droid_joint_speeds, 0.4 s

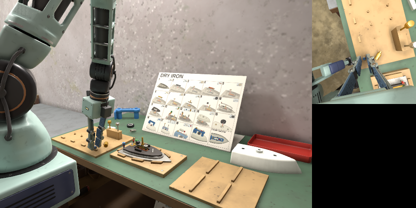R joints 23 30 46 136 -22 19 -53, 335 179 881, -1 26 -97, 100 4 0, 20. Torso joints 369. Base. Camera -108 -480 1204, 75 62 -23, 63 -78 -2

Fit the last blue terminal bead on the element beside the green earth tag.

[1.13, 0.85, 0.46, 0.07, 0.01, -0.13, -0.89, 0.85, 0.000, 0.000, 0.000, 0.000]
